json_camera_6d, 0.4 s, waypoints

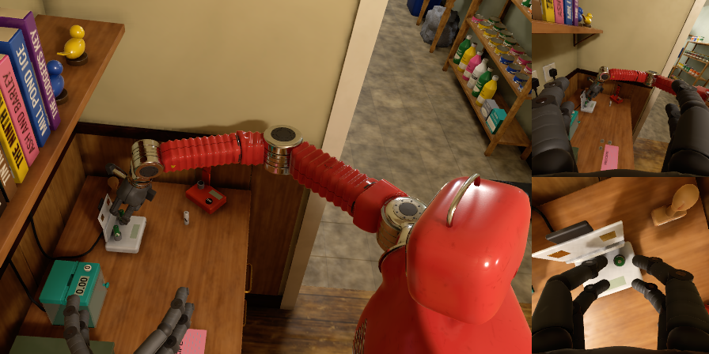R -384 90 1235, -43 56 71, 33 -63 70, 31, tips 18 -23 147, 18 23 147, -18 23 147, -18 -23 147. L -184 178 610, -2 -65 76, 100 -8 -4, 126, tips 18 74 147, 18 -74 147, -18 -74 147, -18 74 147. Camera 1814, 11 -71 -70
{"right": {"position": [-0.384, 0.090, 1.235], "rotation": [-0.841, -0.535, -0.087, 0.329, -0.632, 0.702], "gripper": 0.031, "thumb": [0.018, -0.023, 0.147], "index": [0.018, 0.023, 0.147], "middle": [-0.018, 0.023, 0.147], "ring": [-0.018, -0.023, 0.147]}, "left": {"position": [-0.184, 0.178, 0.610], "rotation": [-0.087, -0.756, -0.649, 0.996, -0.079, -0.042], "gripper": 0.126, "thumb": [0.018, 0.074, 0.147], "index": [0.018, -0.074, 0.147], "middle": [-0.018, -0.074, 0.147], "ring": [-0.018, 0.074, 0.147]}}

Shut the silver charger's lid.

{"right": {"position": [-0.403, 0.048, 1.184], "rotation": [-0.838, -0.518, -0.170, 0.257, -0.650, 0.715], "gripper": 0.031, "thumb": [0.018, -0.023, 0.147], "index": [0.018, 0.023, 0.147], "middle": [-0.018, 0.023, 0.147], "ring": [-0.018, -0.023, 0.147]}, "left": {"position": [-0.184, 0.178, 0.610], "rotation": [-0.086, -0.756, -0.649, 0.996, -0.078, -0.041], "gripper": 0.126, "thumb": [0.018, 0.074, 0.147], "index": [0.018, -0.074, 0.147], "middle": [-0.018, -0.074, 0.147], "ring": [-0.018, 0.074, 0.147]}}
